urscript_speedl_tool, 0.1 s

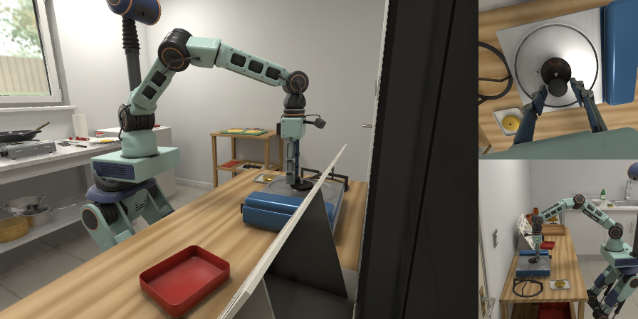R 167 246 790, 1 100 -1, -38 0 -93, 58. Base. Camera 354, 0 24 97, 100 2 0

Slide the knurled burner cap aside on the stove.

speedl(in_tool([0.000, 0.000, -0.006, 0.00, 0.00, 0.00]), a=5)
rq_move(222)
set_base([0.000, 0.000, 0.00])
